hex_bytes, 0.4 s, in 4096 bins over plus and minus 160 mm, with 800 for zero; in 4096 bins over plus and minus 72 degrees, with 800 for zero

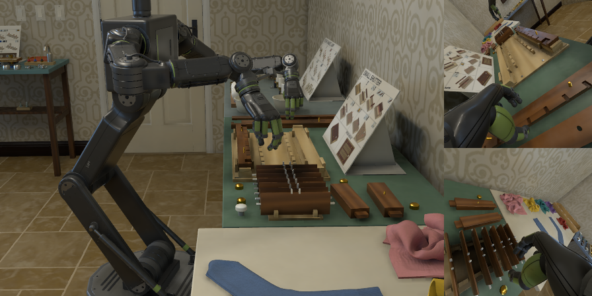R 114 433 1416, 0 100 0, 57 0 -82, 32, tips 15 24 124, 24 70 125, 6 70 125, -10 40 67, -21 39 59. L 265 548 2190, 0 100 0, 0 0 100, 47, tips 15 -16 124, 24 -78 125, 7 -78 126, -10 -41 66, -22 -39 59. Base. Camera 588, -1 30 95, 100 2 0

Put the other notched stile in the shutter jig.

7FC7FE7FE800800800AA48008008008008008008008008008008008008008008008077FB814800800800825800800800800800800800800800800800800800800800800800800
